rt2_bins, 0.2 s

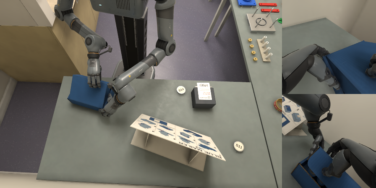R 435 -35 149, 35 8 -93, 90 23 36, 46, tips 16 15 124, 26 78 125, 6 77 124, -16 81 121. L 523 24 71, -37 -55 -75, -93 22 30, 91, tips 17 7 124, 28 -100 125, 6 -101 124, -17 -100 121. Base. Camera 826 331 1020, -40 -12 -91, -26 97 -1

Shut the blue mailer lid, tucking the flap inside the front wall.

0 128 128 128 129 128 128 173 128 128 128 128 128 128 128 128 128 128 128 128 128 128 128 128 128 128 23 128 128 128 128 128 128 128 129 128 128 129 128 128 128 128
